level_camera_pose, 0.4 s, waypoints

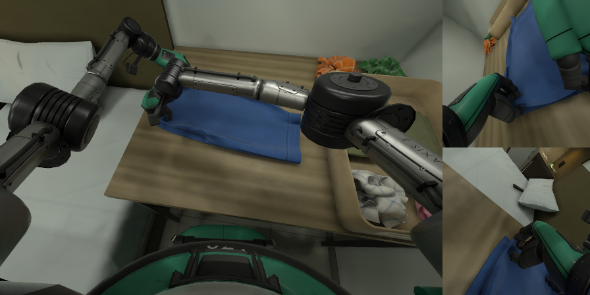R -194 457 377, 10 98 17, -96 4 29, 16, tips 15 32 124, 21 62 125, 4 65 125, -13 59 122, -28 61 109. L -151 451 533, 5 98 19, -100 4 7, 22, tips 15 -28 124, 21 -65 125, 4 -66 125, -13 -63 122, -27 -64 109. Base. Head 2 52. Camera 1253, -1 87 49, 100 1 0
R451614344510598517404504529016t500500500i500500500m500500500r500500500l500500500 L462613383505598519400504507022t500500500i500500500m500500500r500500500l500500500 B500500500 E500500

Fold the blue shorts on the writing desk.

R452615344510598517404505529018t500497501l500499500 L462611383507598519400506506037t500507500i500492500m500493500r500489500l500490500
